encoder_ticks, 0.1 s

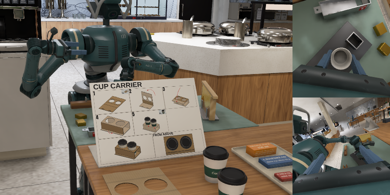R joints 14 46 31 117 -41 91 -26, 313 -269 327, 6 100 -7, 98 -7 -17, 110. L joints 69 4 -75 91 55 -83 -146, 461 -117 66, 28 -30 -91, -73 -69 0, 57. Torso joints 309. Base. Camera 1907 -880 572, -82 51 -27, 52 85 3
2202,2574,2405,3374,1580,3087,1751,110,2832,2097,1193,3084,2677,1105,389,57,309,0,0,2048

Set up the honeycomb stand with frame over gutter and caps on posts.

2202,2574,2405,3374,1580,3087,1751,110,2828,2099,1190,3083,2673,1110,388,44,309,0,0,2048
